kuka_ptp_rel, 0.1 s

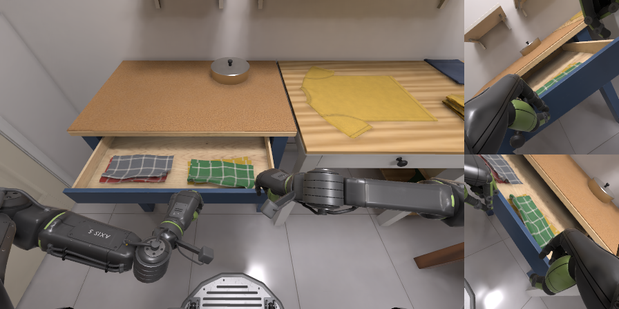R joints 61 52 -85 137 -145 68 -116, 355 -90 803, -4 7 -100, 89 46 0, 18, tips 15 24 124, 15 70 125, 6 43 74, -10 40 66, -22 39 60. L joints 58 46 -117 136 -28 -83 106, 357 99 757, 43 -15 -89, -88 15 -45, 0, tips 14 -38 125, 18 -50 125, 6 -44 72, -10 -40 64, -21 -39 58. Torso joints 344. Base. Head 0 50. Camera 98 0 1308, 64 0 -77, 0 -100 0

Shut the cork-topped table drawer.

R: GRIP(17.6)
L: PTP_REL {A1 -1.75, A2 -0.52, A3 -0.53, A4 -1.65, A5 -3.94, A6 -0.99, A7 1.28}
